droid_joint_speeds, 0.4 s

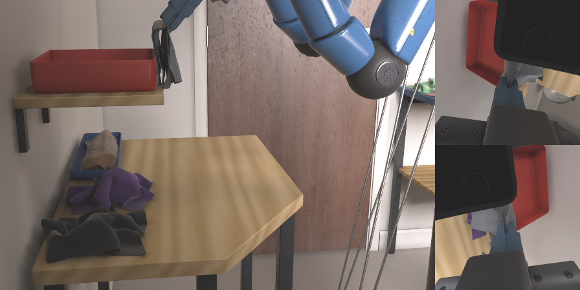R joints -40 31 108 -19 -101 -62, 568 106 365, 65 12 -75, 76 0 65, 4. L joints 3 19 131 9 -109 -89, 568 205 365, 65 -12 -75, -76 1 -65, 4. Torso joints 766. Base. Camera 614 1100 402, -13 -96 -27, -99 13 0

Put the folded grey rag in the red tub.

[0.21, 0.33, -0.55, 0.24, 0.05, -0.03, 0.98, -0.01, 0.36, -0.59, 0.00, -0.01, 0.01, 0.97, 0.000, 0.000, 0.000, 0.000]
